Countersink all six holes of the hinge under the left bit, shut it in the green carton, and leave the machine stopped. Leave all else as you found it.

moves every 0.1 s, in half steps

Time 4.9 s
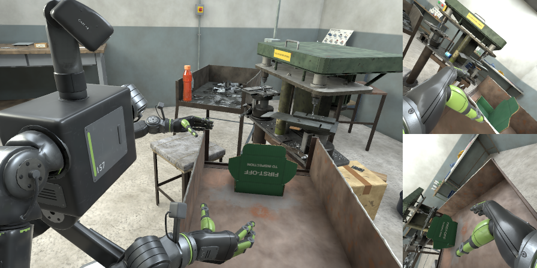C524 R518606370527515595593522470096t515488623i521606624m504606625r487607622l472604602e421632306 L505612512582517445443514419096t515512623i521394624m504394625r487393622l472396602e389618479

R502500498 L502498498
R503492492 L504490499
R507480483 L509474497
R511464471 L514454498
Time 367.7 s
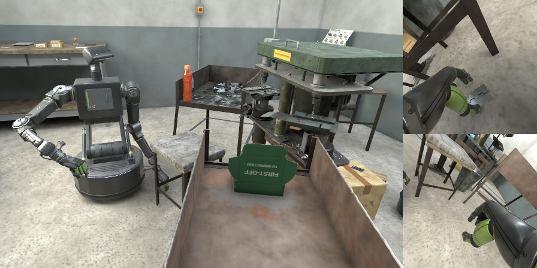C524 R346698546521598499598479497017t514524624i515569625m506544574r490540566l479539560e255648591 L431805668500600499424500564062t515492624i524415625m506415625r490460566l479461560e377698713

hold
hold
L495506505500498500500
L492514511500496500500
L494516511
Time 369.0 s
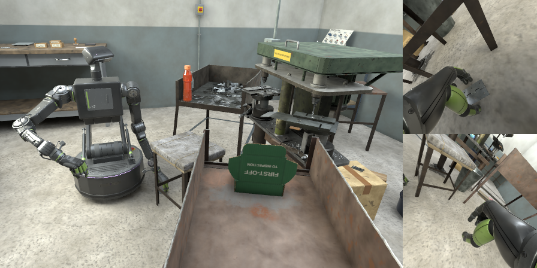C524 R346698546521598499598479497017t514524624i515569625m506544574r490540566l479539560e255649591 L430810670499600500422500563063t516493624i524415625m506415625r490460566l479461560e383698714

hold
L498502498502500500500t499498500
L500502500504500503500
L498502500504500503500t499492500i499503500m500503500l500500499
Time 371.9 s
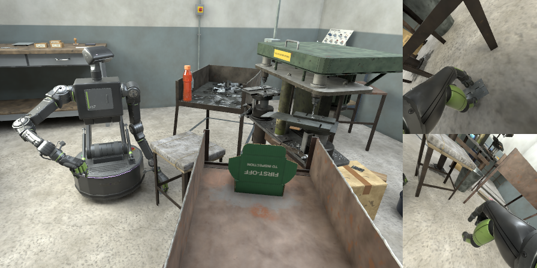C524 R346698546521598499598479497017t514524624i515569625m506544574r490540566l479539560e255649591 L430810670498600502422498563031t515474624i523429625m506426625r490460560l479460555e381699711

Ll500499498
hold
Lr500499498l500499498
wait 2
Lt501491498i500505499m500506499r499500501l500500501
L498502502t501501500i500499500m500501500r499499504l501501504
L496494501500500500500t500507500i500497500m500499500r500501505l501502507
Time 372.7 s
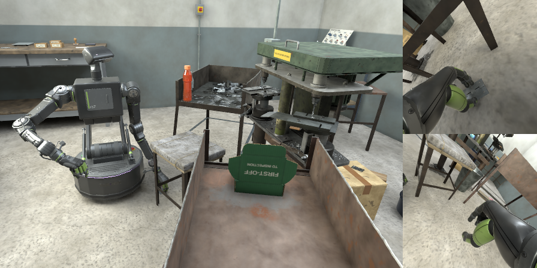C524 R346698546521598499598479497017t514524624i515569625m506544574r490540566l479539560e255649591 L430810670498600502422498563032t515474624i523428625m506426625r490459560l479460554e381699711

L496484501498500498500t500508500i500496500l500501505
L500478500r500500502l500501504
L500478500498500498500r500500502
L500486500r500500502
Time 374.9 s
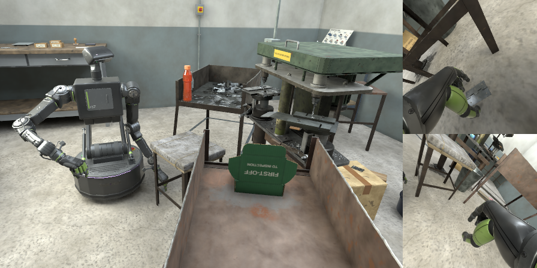C524 R346698546521598499598479497017t514524624i515569625m506544574r490540566l479539560e255649591 L429805670500600500422500563045t515493621i515411625m506456574r490460566l479461560e374698712

Lt501490489i500510490
Lt501494500i501506497m500500499r500500499l500499499
Lt500500499i500501494m501500500r500500501l500499500
Lt500500494i500502492m500500501
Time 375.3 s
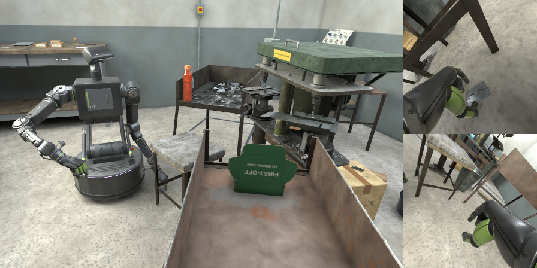C524 R346698546521598499598479497017t514524624i515569625m506544574r490540566l479539560e255649591 L429805670500600500422500563033t516486615i515420615m507456574r490460566l479461559e374698712

Lt500501493m500500501r500500501
hold
Lt500500498
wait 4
L500510500
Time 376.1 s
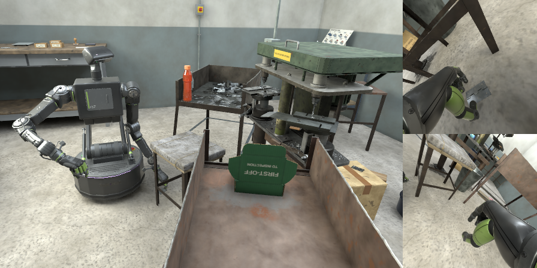C524 R346698546521598499598479497017t514524624i515569625m506544574r490540566l479539560e255649591 L429805670500600500422500563032t516486608i516421609m506456575r490460566l479460560e374698712

L500522498498498500500
L500526498
L500524502500498500500
L500518502
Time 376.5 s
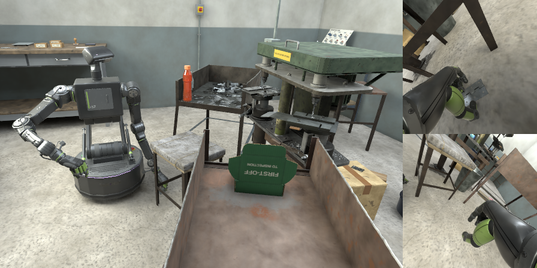C524 R346698546521598499598479497017t514524624i515569625m506544574r490540566l479539560e255649591 L429810670500600500421500562032t516486608i516421609m506456575r490460566l479460560e383698713

L500514500
L500512498
L500512500
hold
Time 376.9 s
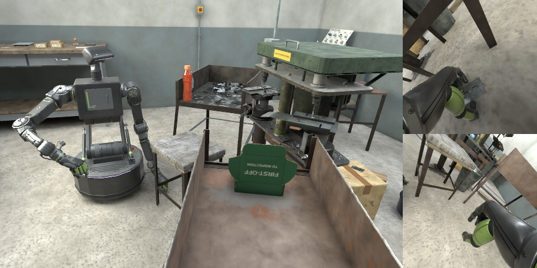C524 R346698546521598499598479497017t514524624i515569625m506544574r490540566l479539560e255649591 L429814670500600500421500561032t516486608i516421609m506456575r490460566l479460560e389699711

hold
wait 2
L500500500
L502502500502500502500
L502504500505500507500t500500501
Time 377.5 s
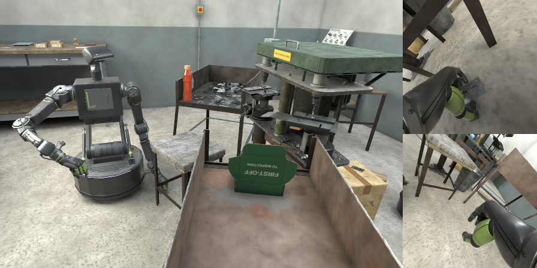C524 R346698546521598499598479497017t514524624i515569625m506544574r490540566l479539560e255648591 L429814670499600501421499561032t516486608i516421609m506456575r490460566l479460560e390699711

L502504500505500507500
L500504502t499500501i500499501
hold
Li500498502
Li499498502
L498504502t498499501i499497502
hold
Lt500495498i500504500
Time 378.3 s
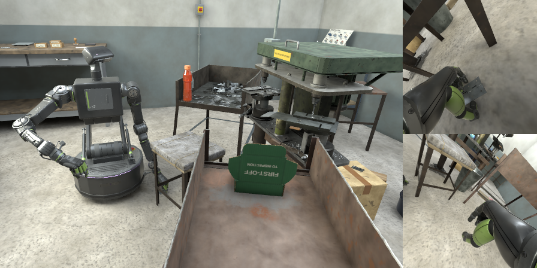C524 R346698546521598499598479497017t514524624i515569625m506544574r490540566l479539560e255649591 L429814670497600502421496561032t516486608i516422608m506456575r490460566l479460560e388699710

hold
hold
Lt501495500i501505500
Lt501496500i501505500
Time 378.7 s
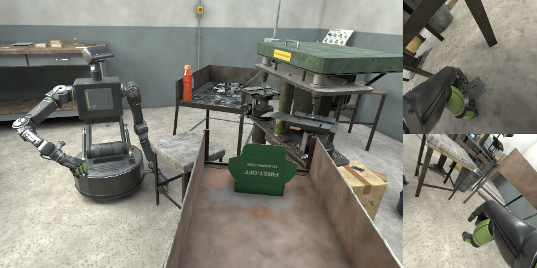C524 R346698546521598499598479497017t514524624i515569625m506544574r490540566l479539560e255649591 L430814670497600502421497561026t517481607i516424608m506456575r490460566l479460560e389699710

Lt500501500i500501500
Lt500498499i500504499m500500498r500500498l500500499
Lt500497499m500500497r500500497l500500497
Li501504499m500500497l501500497
Lt500496499m500500497r500500497
Lm500500497r500500497l501499498
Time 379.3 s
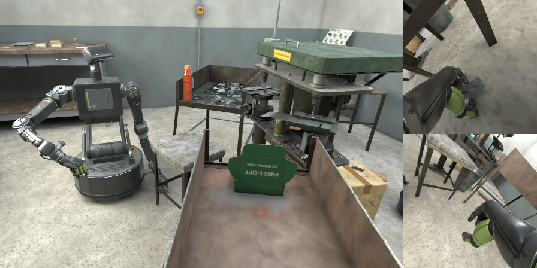C524 R346698546521598499598479497017t514524624i515569625m506544574r490540566l479539560e255649591 L430814670497600502421496561026t517481607i516424607m506456571r490460563l479460557e389699710

Lm500500497r500500497l500500498
Lm500500497r500500497l500500498
Lm500500497r500500497l500500498
hold
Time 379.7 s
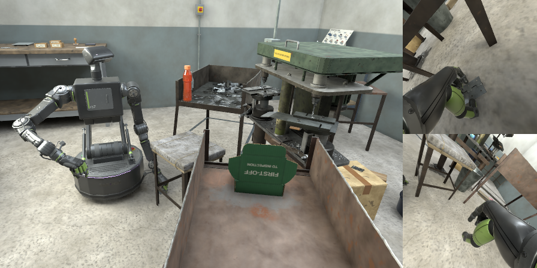C524 R346698546521598499598479497017t514524624i515569625m506544574r490540566l479539560e255649591 L430814670497600502421496561026t517481607i517424607m506456567r490460559l479460554e389699710

L496500501m500500497r500499498l500499498
L496498501
L498494500
L500490498m500499499r499498499
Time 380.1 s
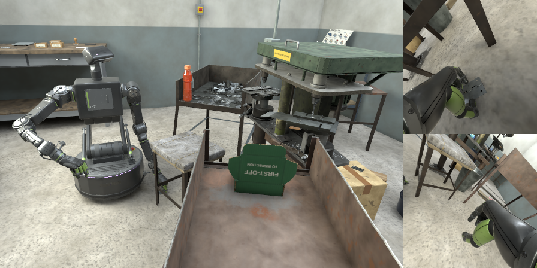C524 R346698546521598499598479497017t514524624i515569625m506544574r490540566l479539560e255649591 L429813670497600502421496561026t517481607i517424607m506456565r491459558l479459552e387699710

L502488500
L500488500
L500484500
L500482500
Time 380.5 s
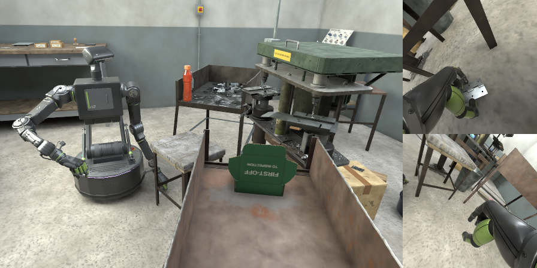C524 R346698546521598499598479497017t514524624i515569625m506544574r490540566l479539560e255649591 L429811670496600502421496561026t517481607i517424607m506455564r490458557l478459552e381699710

L502484500
L502484500
L500488500e482500497
Le492500499
